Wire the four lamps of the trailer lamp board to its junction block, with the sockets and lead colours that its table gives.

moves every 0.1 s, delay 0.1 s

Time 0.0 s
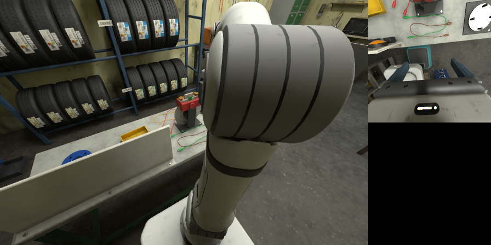C544 R530581370500600499588500548110e516516278 E471543

hold
E508500
E527501
E556502
E588503
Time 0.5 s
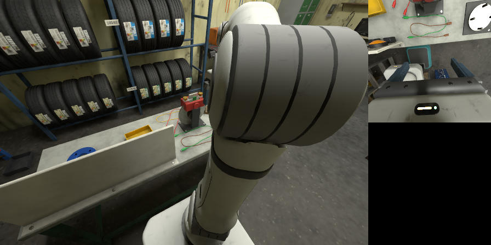C544 R538581368500600499590500543110e519516277 E475543

E617503
E639504
E653505
E658505
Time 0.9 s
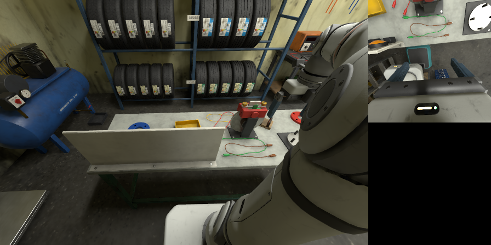C545 R601581332500600499600500494110e540515262 E504544

E653505
E639504
E616503
E586502
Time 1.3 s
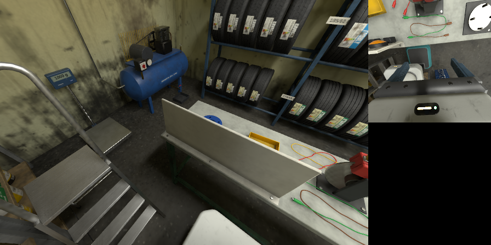C546 R643581250500600500576500435110e552515231 E541545

E552502
hold
hold
hold
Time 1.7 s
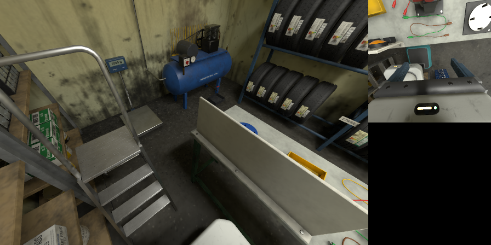C546 R644580216499600500559500419110e551515218 E554546

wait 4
B500500497
B500500491
B500500482
B500500472
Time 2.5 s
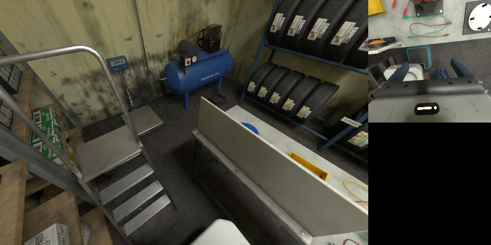C546 R644580216499600500559500419110e551515218 E554546

R500500499 B500500463
B500500453
B500500444
B500500436
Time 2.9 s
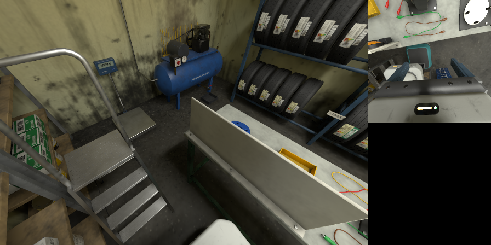C546 R644580215499600500559500419110e551515218 E554546

B500500427
R500500499 B500500419
B500499411
B500499403
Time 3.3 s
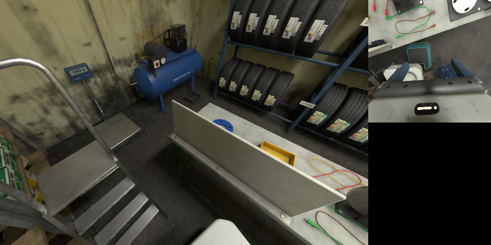C546 R644580215499600500559500419110e551515218 E554546

B500499396
B500498391
R501500499500501500500 B500498387
B499499383
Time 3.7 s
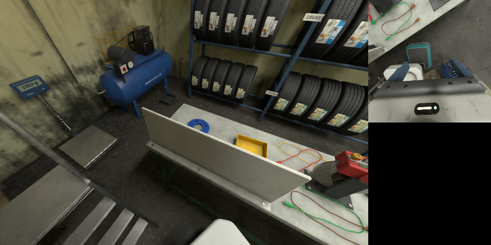C546 R644581215499600500559500419110e550515219 E554546

B500497380
B502496379
B499500382
B499498383
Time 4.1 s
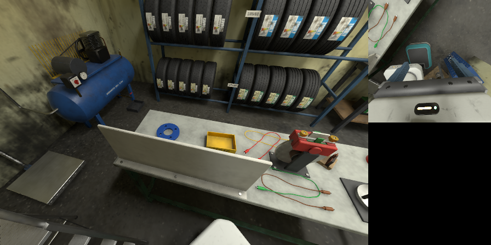C546 R644581215499600500558501419110e550515219 E554546

B501494388
B497499390
B497498389
B501492398
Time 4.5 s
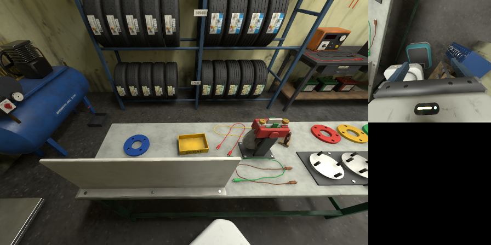C546 R644579215500600500558500419110e553515218 E554546

B499496403
B497498406
B500492414
B498494416
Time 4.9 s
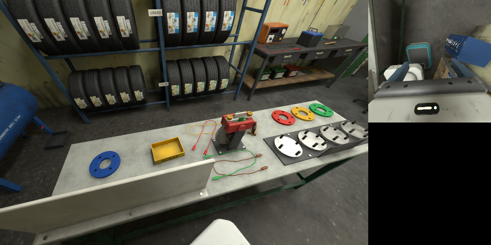C546 R644579215500600500558500418110e551515218 E554546

B496496420
R494497502 B498492427
B497492433
B496494439
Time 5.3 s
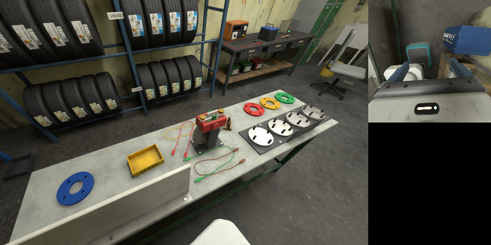C546 R644581215499600500558500419110e549515219 E554546

B498492443
B498492450
B497493458
B498492465
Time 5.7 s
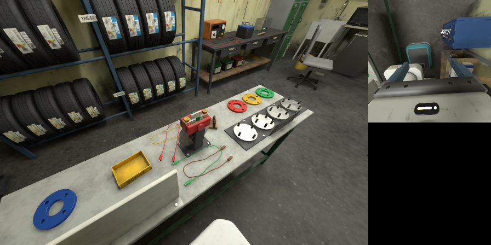C546 R644581215499600500558500419110e550515218 E554546

R501500500500499500500 B499492473
hold
B500492489
R500500501 B503492493
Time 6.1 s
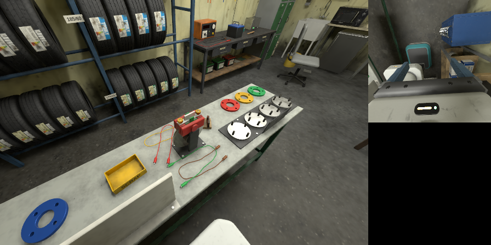C546 R644580215499600500559500419110e551515218 E554546

B507492496
B510492499
B513492503
B516492506
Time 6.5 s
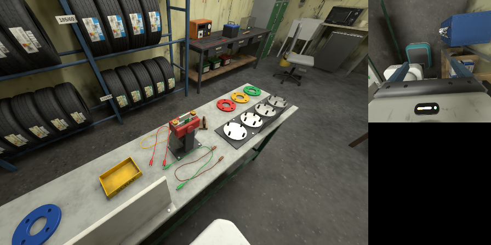C546 R644580216499600500559500419110e550515218 E554546

B519493509
B522493511
B524493511
B527494513
